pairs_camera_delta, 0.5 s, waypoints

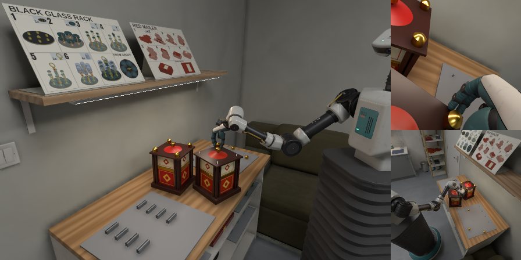R 130 84 1242, 0 95 32, -61 -25 75, 29, tips 15 24 125, 23 69 126, 7 69 125, -10 40 66, -22 39 59. Base. Camera 724, 0 -94 -33

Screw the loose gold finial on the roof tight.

position x=-1 y=+0 z=+0 rotation rx=+0.0 ry=-59.2 rz=-20.0 grip=-1 thumb thumb_x=+0 thumb_y=+0 thumb_z=+0 index index_x=+0 index_y=+0 index_z=+0 middle middle_x=+0 middle_y=+0 middle_z=+0 ring ring_x=+0 ring_y=+0 ring_z=+0 little little_x=+0 little_y=+0 little_z=-1 | base forward=+0 left=+0 turn_left=+0.0
